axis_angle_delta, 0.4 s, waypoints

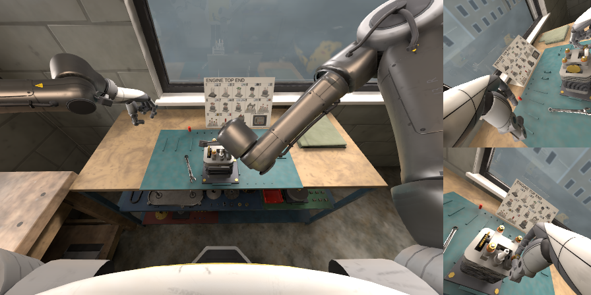R 493 -30 210, 3 1 -100, 99 -14 3, 0, tips 18 39 122, 19 63 124, 7 47 71, -11 44 64. L 581 288 297, 0 0 -100, -81 58 0, 13, tips 16 -30 123, 18 -72 124, 7 -47 80, -11 -44 71. Base. Head 0 50. Camera 133 2 669, 64 0 -77, 0 -100 0

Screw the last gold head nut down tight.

right position: 0.0 0.0 0.0; rotation: -0.08 -0.01 -1.00 13.1; thumb: 0.0 0.0 0.0; index: 0.0 0.0 0.0; middle: 0.0 0.0 -0.1; ring: 0.0 0.0 0.0
left position: 0.0 0.0 0.0; gripper: 1.3; thumb: 0.0 0.0 0.0; index: 0.0 0.0 0.0; middle: 0.0 0.0 0.0; ring: 0.0 0.0 0.0
base: 0.0 0.0 0.0
